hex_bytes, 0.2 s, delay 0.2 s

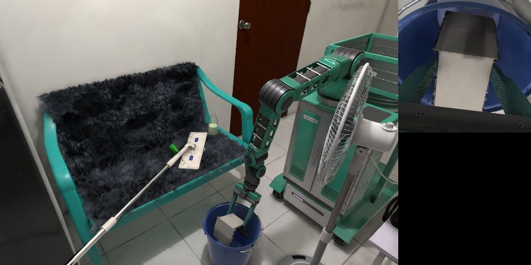R 195 1063 884, -30 91 -30, 70 0 -72, 89. Camera 1331, 0 53 85, 100 0 0

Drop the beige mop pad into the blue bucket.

8258098507FB80E801000
